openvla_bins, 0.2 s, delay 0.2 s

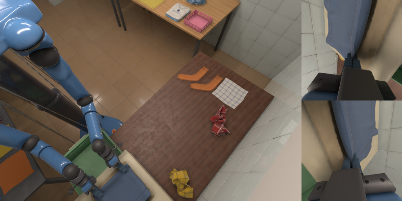R -299 547 906, 58 74 34, 40 10 -91, 9. L -166 423 951, 58 74 34, -40 -11 91, 7. Base. Camera 1232, -8 -42 -90

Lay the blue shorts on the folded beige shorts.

122 123 132 128 128 128 15 122 123 132 127 128 128 14 128 128 128
